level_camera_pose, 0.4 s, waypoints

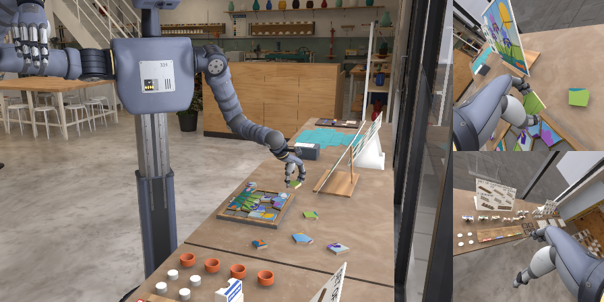R -446 58 958, 0 100 0, 35 0 -94, 96, tips 15 -12 123, 21 106 124, 4 106 125, -13 107 122, -28 104 102. L 266 583 1451, 0 100 0, -77 0 -63, 52, tips 15 -12 125, 24 -78 126, 7 -79 125, -10 -42 58, -22 -41 52. Camera 696, 0 29 96, 100 1 0
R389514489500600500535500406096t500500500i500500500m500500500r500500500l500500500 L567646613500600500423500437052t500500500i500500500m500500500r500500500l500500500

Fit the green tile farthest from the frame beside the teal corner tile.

R388514489500600500535500406096 L544656632500600500449500414038t501492499i500503500m500505499r500501501l501501501
